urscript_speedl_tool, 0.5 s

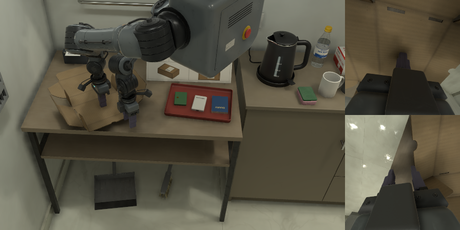R -164 1163 1205, -1 100 1, -51 -1 86, 46. L -299 1187 1340, 4 100 -7, 51 -8 -86, 0. Base. Camera 1202, 1 68 73, 100 -2 0

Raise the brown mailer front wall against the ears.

speedl(in_tool([0.063, 0.028, -0.023, -0.27, 0.31, -0.03]), a=5) # right
rq_move(127) # right
speedl(in_tool([0.000, 0.000, 0.000, 0.00, 0.00, 0.00]), a=5) # left
rq_move(251) # left
set_base([0.000, 0.000, 0.000])
